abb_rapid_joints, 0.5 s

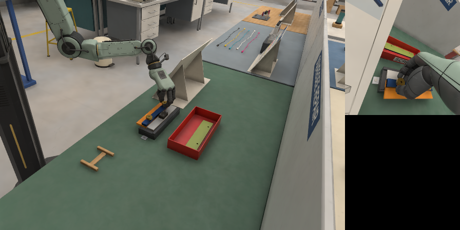R joints 20 10 88 -31 -77 59, 554 -266 76, 1 0 -100, 23 -97 0, 20, tips 19 35 148, 31 74 150, 8 74 149, -14 52 67. Torso joints 825. Base. Camera 118 -1179 712, 38 72 -57, 91 -41 10
MoveAbsJ [19.6,10.0,87.7,-31.0,-77.2,58.7], vmax, fine, tool0;
g_MoveTo 19.8;
Set_thumb [18.8,35.1,148.4];
Set_index [30.9,74.0,149.7];
Set_middle [7.8,74.0,149.4];
Set_ring [-13.7,52.1,67.5];
Set_torso [825.4];
Set_base [0.0,0.0,0.0];

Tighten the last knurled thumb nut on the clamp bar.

MoveAbsJ [23.6,7.0,91.8,-21.6,-68.5,37.2], vmax, fine, tool0;
g_MoveTo 24.0;
Set_thumb [18.5,32.7,148.6];
Set_index [30.9,76.4,149.8];
Set_middle [7.8,76.3,149.6];
Set_ring [-13.7,52.2,67.5];
Set_base [0.2,0.1,0.0];
